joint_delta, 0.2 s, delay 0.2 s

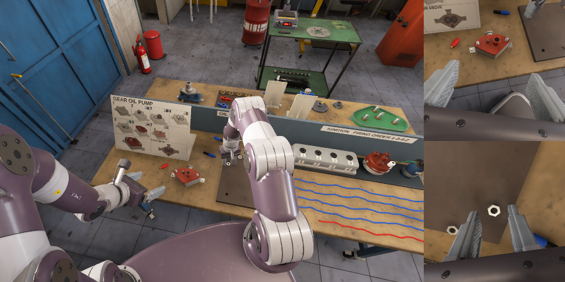R joints 9 62 22 75 -1 21 -7, 488 -261 54, 0 -1 -100, 4 100 -1, 38. L joints 6 2 40 133 121 40 6, 358 94 283, 45 -51 -73, -75 -66 -1, 94. Torso joints 857. Base. Camera 14 -23 905, 58 -18 -79, -30 -95 0

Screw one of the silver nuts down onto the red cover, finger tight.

R500536501474503485494500 L500500500500500500500500 B500500500
